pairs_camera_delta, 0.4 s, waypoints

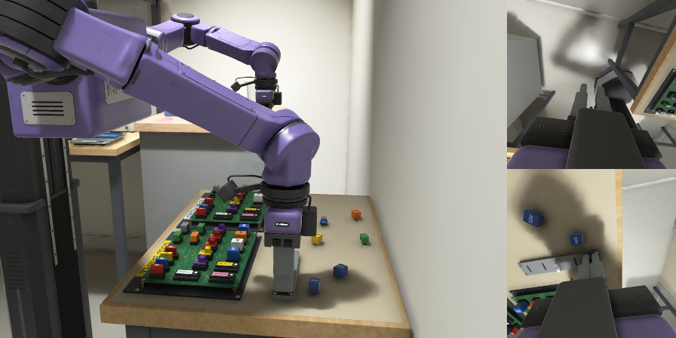R 45 167 696, 0 97 24, -13 24 -96, 5. L 37 -113 1384, 1 97 25, -14 25 -96, 19. Base. Camera 357, -1 -97 -24

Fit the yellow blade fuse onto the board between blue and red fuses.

R: position x=-6 y=-44 z=+2 grip=-5 | L: position x=+0 y=+0 z=+0 | base forward=+0 left=+0 turn_left=+0.0
